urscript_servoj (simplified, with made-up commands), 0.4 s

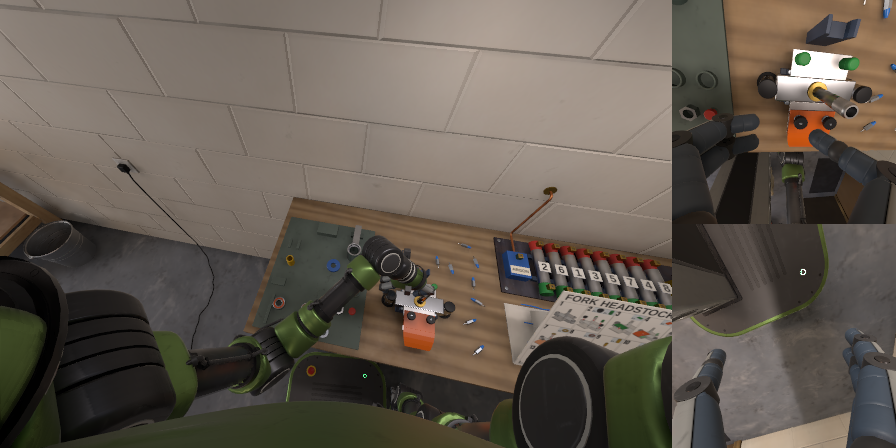R joints 21 -15 32 -3 -51 -1, 32 -206 538, 8 -3 -100, 95 -29 9, 126, tips 0 -75 146, 12 74 147, -12 74 147. L joints -47 6 105 35 -79 133, 347 -176 982, -2 -11 -99, -12 -99 12, 48, tips 0 33 130, 12 -32 131, -12 -32 131. Torso joints 734. Base. Camera 101 5 1726, 53 4 -84, 8 -100 0
right: servoj([0.3648, -0.2655, 0.5558, -0.0491, -0.8985, -0.0229])
right: rq_move(0)
right: set_thumb([0.000, -0.075, 0.146])
right: set_index([0.012, 0.074, 0.147])
right: set_middle([-0.012, 0.074, 0.147])
left: servoj([-0.8206, 0.1072, 1.8309, 0.6085, -1.3841, 2.3267])
left: rq_move(158)
left: set_thumb([0.000, 0.033, 0.130])
left: set_index([0.012, -0.032, 0.131])
left: set_middle([-0.012, -0.032, 0.131])
set_torso([0.734])
set_base([0.000, 0.000, 0.0000])

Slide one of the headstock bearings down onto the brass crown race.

right: servoj([0.3615, -0.2657, 0.5559, -0.0468, -0.8985, -0.0218])
left: servoj([-0.6386, -0.1145, 2.0300, 0.6597, -1.4914, 2.1796])
left: set_index([0.012, -0.033, 0.131])
set_base([0.000, 0.000, -0.0001])
